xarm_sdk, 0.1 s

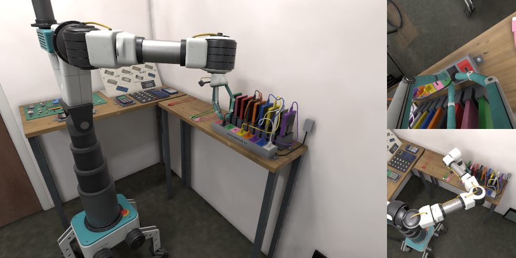R 546 -312 926, -9 -34 -94, 91 36 -22, 21, tips 0 -17 200, 14 8 199, -14 8 200. Base. Camera -181 -922 1358, 58 66 -47, 75 -66 0
arm.set_servo_cartesian([546.2, -311.7, 926.1, -167.1, 16.0, 115.4])
arm.set_gripper_position(100)
arm.move_thumb(0.0, -17.1, 199.6)
arm.move_index(14.4, 8.0, 199.3)
arm.move_middle(-14.4, 8.1, 199.7)
base.move(0.0, 0.0, 0.0)

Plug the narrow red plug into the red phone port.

arm.set_servo_cartesian([541.8, -292.4, 970.4, -168.4, 14.4, 114.1])
arm.move_thumb(0.0, -17.2, 199.7)
arm.move_index(14.1, 8.7, 199.2)
arm.move_middle(-14.3, 8.1, 199.7)
base.move(-0.1, -0.1, 0.0)
